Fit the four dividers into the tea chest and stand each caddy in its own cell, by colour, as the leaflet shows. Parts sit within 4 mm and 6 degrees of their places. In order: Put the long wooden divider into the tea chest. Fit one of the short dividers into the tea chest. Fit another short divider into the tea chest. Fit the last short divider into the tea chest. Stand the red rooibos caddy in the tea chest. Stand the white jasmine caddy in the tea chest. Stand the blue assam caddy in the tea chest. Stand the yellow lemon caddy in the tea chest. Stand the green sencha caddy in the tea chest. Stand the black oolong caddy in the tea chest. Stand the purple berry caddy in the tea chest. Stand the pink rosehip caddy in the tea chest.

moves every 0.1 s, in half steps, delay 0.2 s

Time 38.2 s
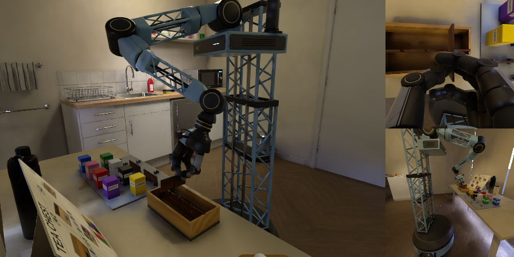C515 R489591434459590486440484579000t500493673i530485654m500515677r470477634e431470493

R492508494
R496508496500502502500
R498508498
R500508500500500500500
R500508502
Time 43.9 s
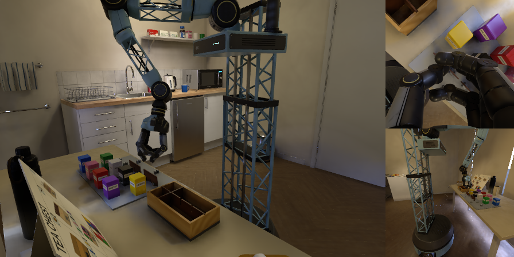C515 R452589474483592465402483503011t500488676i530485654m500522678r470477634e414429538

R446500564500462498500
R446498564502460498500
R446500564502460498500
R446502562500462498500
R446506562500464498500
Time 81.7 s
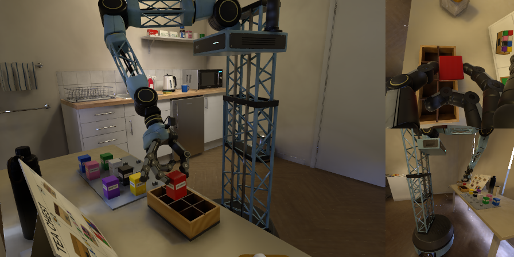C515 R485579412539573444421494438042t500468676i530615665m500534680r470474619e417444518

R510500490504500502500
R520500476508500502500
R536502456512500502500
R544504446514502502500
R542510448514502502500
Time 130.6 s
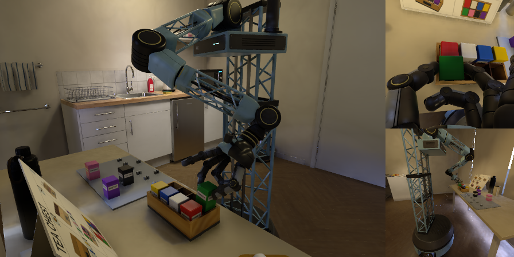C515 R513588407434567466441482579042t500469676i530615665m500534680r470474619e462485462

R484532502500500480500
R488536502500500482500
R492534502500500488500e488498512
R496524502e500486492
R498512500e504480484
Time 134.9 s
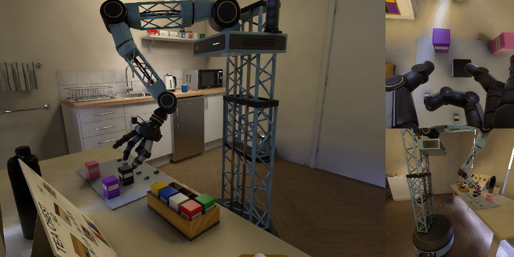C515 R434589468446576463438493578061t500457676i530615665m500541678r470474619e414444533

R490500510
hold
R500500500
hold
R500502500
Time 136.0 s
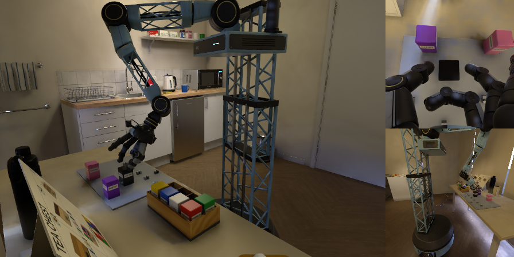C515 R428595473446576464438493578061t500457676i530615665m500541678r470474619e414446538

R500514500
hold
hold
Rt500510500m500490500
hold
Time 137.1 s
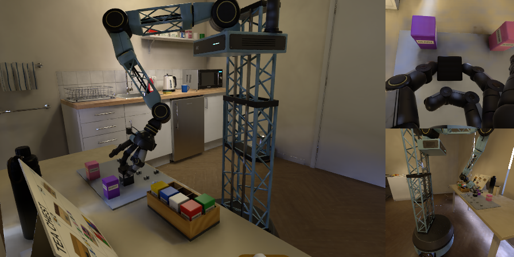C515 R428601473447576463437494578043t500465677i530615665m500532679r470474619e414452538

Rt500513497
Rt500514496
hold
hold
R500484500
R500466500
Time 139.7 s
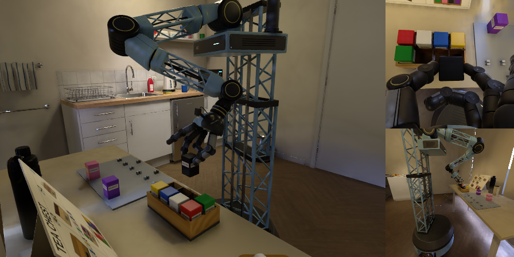C515 R500577441446576464438493578042t500468676i530615665m500534679r470474619e435470486

R506510496
hold
hold
hold
R490500494496500500500
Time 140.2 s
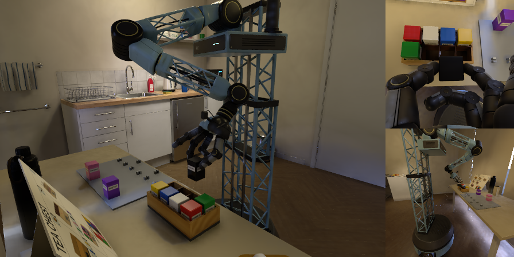C515 R503579439447576464438494578042t500468676i530615665m500534679r470474619e439474482

R478502486492502502500
R464504476488502502500
R456506470486502502500
R454510470486502502500
R462514476486500502500
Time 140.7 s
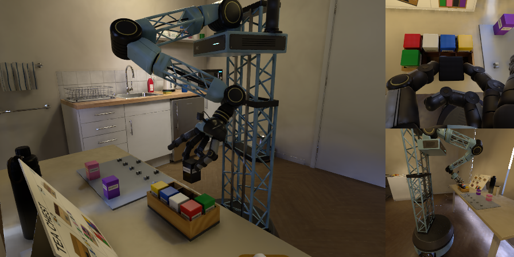C515 R498580435445573459439498579042t500468676i530615665m500534679r470474619e437473484

R476516484
R488516492496500500500
R496516496
R500516500
R502512506
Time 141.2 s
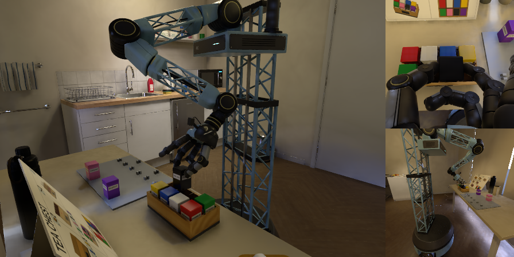C515 R491584430444569454439504579042t500468676i530615665m500534679r470474619e435472487

R502510510
R500512504504500500500
R498516496510500500500
R498524486516500498500
R500532482520500498500
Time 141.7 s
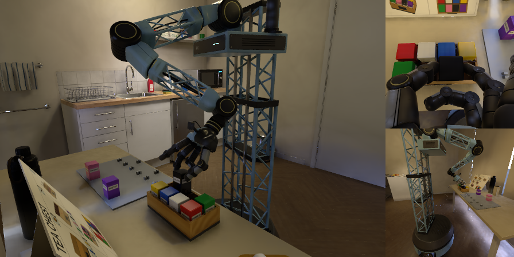C515 R491587431444570456439502579042t500468676i530615665m500534679r470474619e436475487

R500538486516500498500
R500536492512500500500
R498524496
R500512498
hold
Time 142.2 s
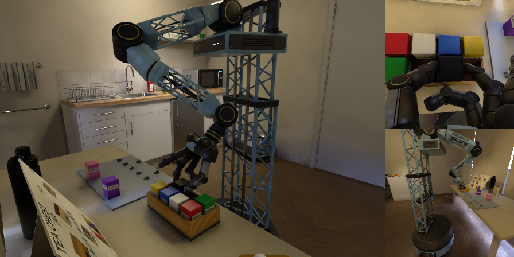C515 R491596428445576465439492579042t500468676i530615665m500534679r470474619e439476483

hold
hold
Rt500487500m500505500
Rt500485500m500509500
Rt500485499m500510500
Rt500489499m500506500
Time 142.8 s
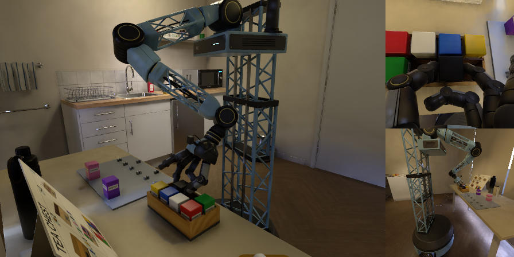C515 R491597428445576465439492579045t500467676i530615665m500535679r470474619e440477482

Rt500498500m500500499
Rt500503500m500498499
Rt500505500m500498499
hold
hold
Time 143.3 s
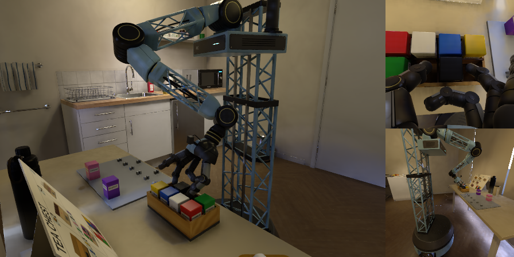C515 R491597428445576465439492579065t500453676i530615665m500542679r470474619e440477482

hold
R500484502
R498466502
R480446506
R458438512500500498500e460442536
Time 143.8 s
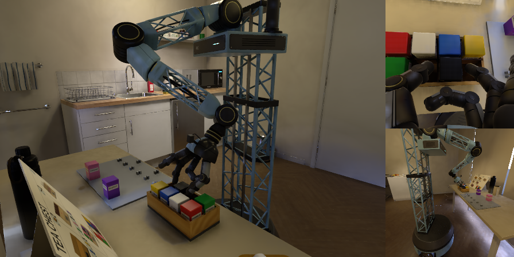C515 R491595428445576465439492579061t500457676i530615665m500541678r470474619e439477482

R426454520498498498500e448436558
R404478528e446442572
R394496532498498498500
R394504530498498498500
R394508532498496498500
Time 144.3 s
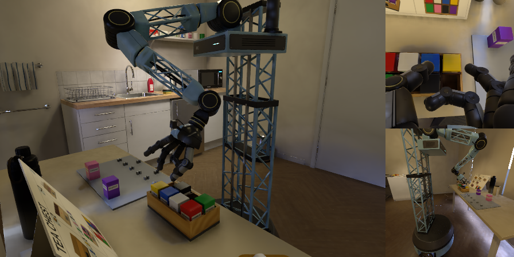C515 R474585433446576464438493578061t500457676i530615665m500541678r470474619e429463493

R394508532498496498500
R392508532498498498500
R394508532498498498500
R396508532498498498500
R400508530498498498500
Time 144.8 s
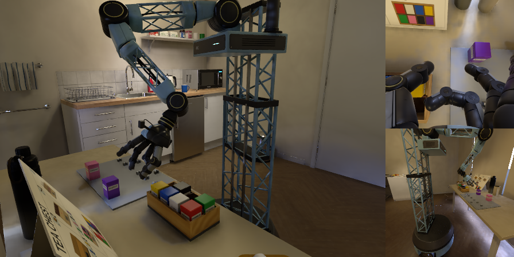C515 R447587441448576461436495577061t500457676i530615665m500541678r470474619e419451512

R412506526498498498500
R430504522498498498500
R450502516
R468504510
R484502504
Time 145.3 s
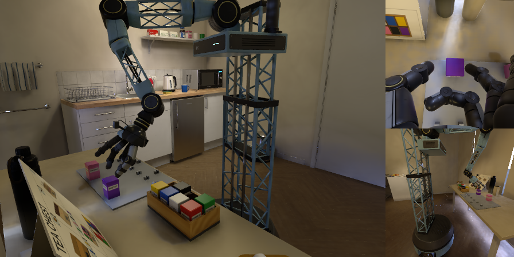C515 R424588447450576459435498576061t500457676i530615665m500541678r470474619e415443527

hold
hold
hold
R502514500
R502530500498500498500
R502542500
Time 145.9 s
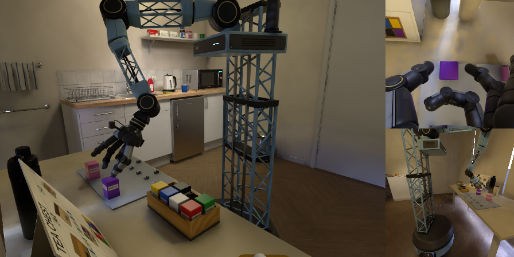C515 R421589448450576459435498576061t500457676i530615665m500541678r470474619e415442530

R502542500
R502536500
R500526500
R500514500
hold
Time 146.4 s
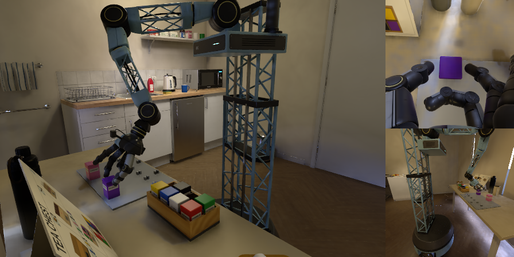C515 R422598448451577459435499576061t500457676i530615665m500541678r470474619e415451530

hold
hold
Rt500510500m500491500
hold
Rt500509500m500491500
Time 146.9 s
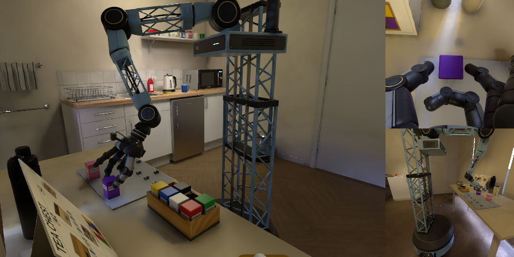C515 R422600448451576458435499576060t500457676i530615665m500540678r470474619e415452530

Rm500492500
Rt500505500m500490499
Rt500507500m500489499
Rt500509500m500488498
Rt500511499m500487497
Rt500512497
Rt500513496
hold
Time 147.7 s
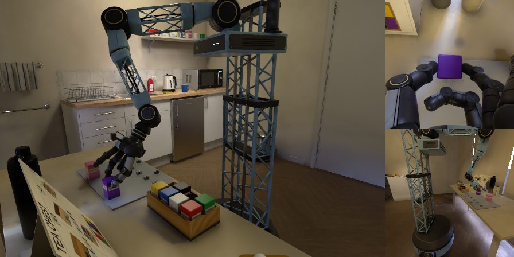C515 R422600448451576458435499576043t500466677i530615665m500532679r470474619e415452530

hold
R500484502
R500462502
R502432500
R510412498
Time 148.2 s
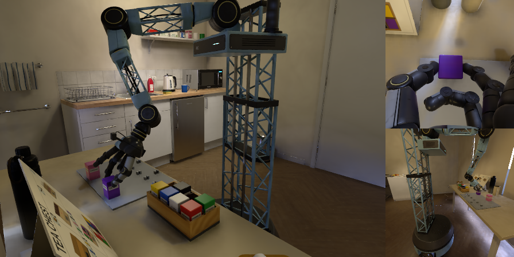C515 R422599448451576459435499576042t500468676i530615665m500534680r470474619e415451530

R536408500
R566420502
R594446502
R608472502
R616492502
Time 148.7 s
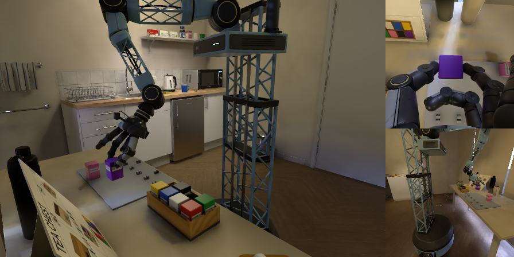C515 R429579448451576458435499576042t500468676i530615665m500534680r470474619e415435530

R618500502e510560452
R618502502e514566446
R616502502e518566440
R616502502502500502500e526574432
R616502502
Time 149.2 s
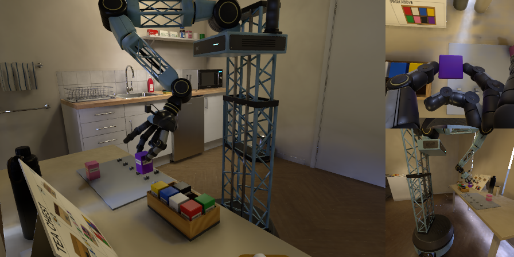C515 R458575449451577458435499576042t500468676i530615665m500534680r470474619e417444519

R610502502
R598504502
R578508504
R556512502
R530512500
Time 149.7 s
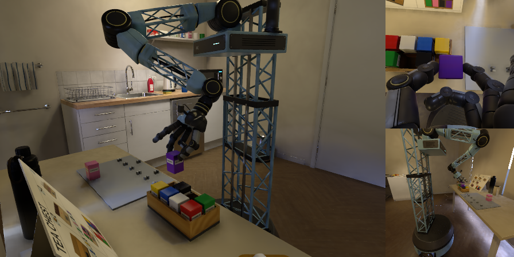C515 R486576450450577459435498576042t500468676i530615665m500534680r470474619e425462502

R512510500
R502506500
hold
hold
R500500500
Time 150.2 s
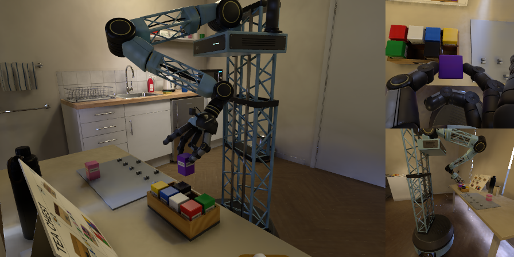C515 R494578450450576459435498576042t500468676i530615665m500534680r470474619e429470497

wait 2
R490500492500500496500
R474500482500500494500
R456502470500502488500
R446504464500502484500
R444508464500502484500
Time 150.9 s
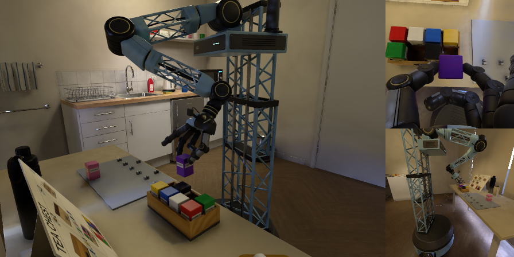C515 R492579448452577459435499576042t500468676i530615665m500534680r470474619e427468499

R452512468500500486500
R470518480500500490500
R486520490500500494500
R496518498
R498514500
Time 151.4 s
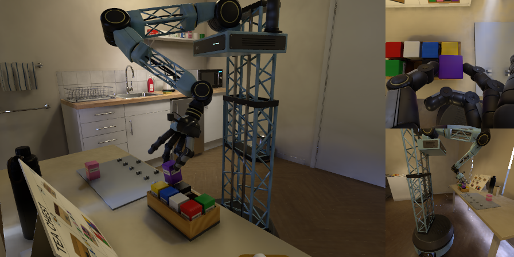C515 R480582440460583460436507577042t500468676i530615665m500534680r470474619e422459508

R494512500
R490510500
R496512498500500506500
R506516498500500510500
R516520498502500516500
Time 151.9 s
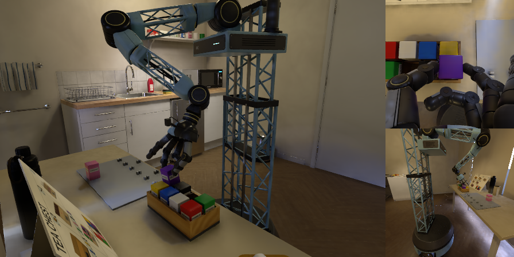C515 R479586440461583460436507577042t500468676i530615665m500534680r470474619e422460509

R516522500502500520500
R514518500500500518500
R512514500500500512500
R506508500
hold
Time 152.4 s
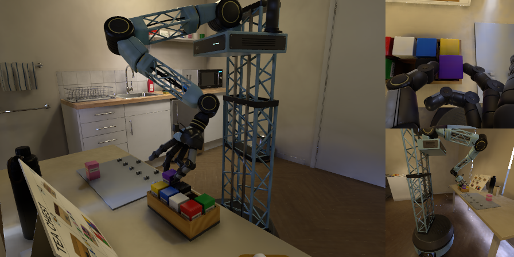C515 R481591439451578461436498577042t500468676i530615665m500534680r470474619e427469500

R500502502
hold
hold
hold
Rt500485500m500507500
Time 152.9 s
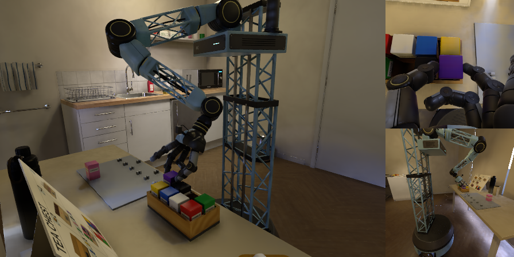C515 R482592439449577461436497577042t500468676i530615665m500534680r470474619e429471498

Rm500510500
Rt500485499m500510500
Rt500491499m500505499
Rt500499500m500499499
Rt500503500
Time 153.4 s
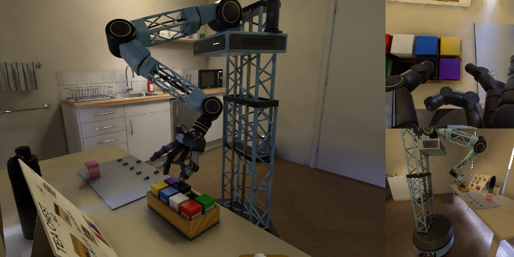C515 R482592439449577461436497577065t500454676i530615665m500543680r470474619e429471498

Rt500504500
Rt500503500
Rt500502500m500499499
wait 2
R500484500t500501500
R496468502
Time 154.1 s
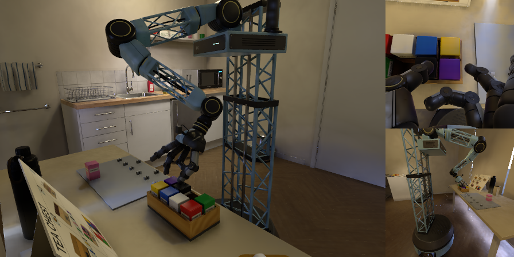C515 R482592439449577461436497577061t500456676i530615665m500540678r470474619e429471498

R474460512
R448464526
R424478538e460444568
R410492546
R404502550498498500500
